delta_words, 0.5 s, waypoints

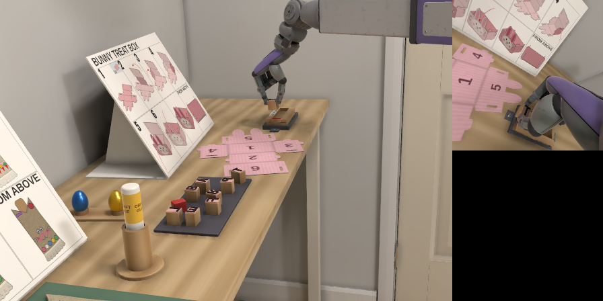R 98 332 1402, 14 99 -7, -89 15 42, 4, tips 15 29 122, 16 63 122, 7 33 70, -8 29 64, -17 31 56. Base. Camera 418, -2 31 95, 100 6 0

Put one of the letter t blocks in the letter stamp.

R right 34 down 1 away 97 ccw 8 tipright 1 close 4t502514496i502488497m500500500r500500499l501500501 B500500500
